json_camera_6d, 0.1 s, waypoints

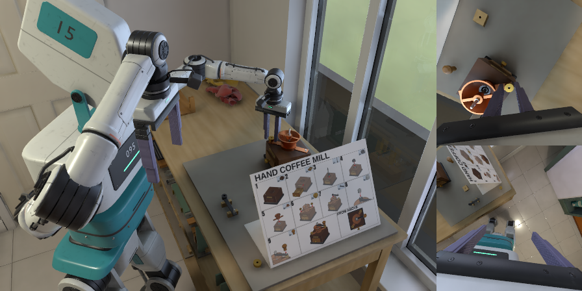R -119 27 840, 4 80 60, -28 58 -76, 128. L 215 -35 1498, 4 80 59, -86 -28 44, 30. Base. Camera 1001, -4 -80 -60
{"right": {"position": [-0.119, 0.027, 0.840], "rotation": [0.958, 0.135, -0.251, -0.282, 0.583, -0.762], "gripper": 0.128}, "left": {"position": [0.215, -0.035, 1.498], "rotation": [-0.516, 0.526, -0.676, -0.856, -0.277, 0.437], "gripper": 0.030}, "base": [0.000, 0.000, 0.000]}

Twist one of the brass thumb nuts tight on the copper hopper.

{"right": {"position": [-0.119, 0.028, 0.840], "rotation": [0.958, 0.135, -0.251, -0.282, 0.583, -0.762], "gripper": 0.128}, "left": {"position": [0.215, -0.035, 1.499], "rotation": [-0.089, 0.594, -0.800, -0.995, -0.017, 0.097], "gripper": 0.030}, "base": [0.000, 0.000, 0.000]}
